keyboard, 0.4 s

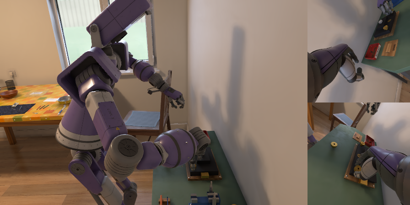R 131 628 781, 0 100 -1, 17 1 98, 17, tips 15 32 124, 24 64 125, 6 65 125, -10 41 57. L 117 549 1210, 34 94 6, -71 22 67, 10, tips 18 -29 107, 18 -64 108, 6 -44 74, -10 -41 66. Base. Camera 686, -2 38 92, 100 6 0

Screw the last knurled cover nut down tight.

R> a1 w2 e44 x15 thumb -1 -2 1
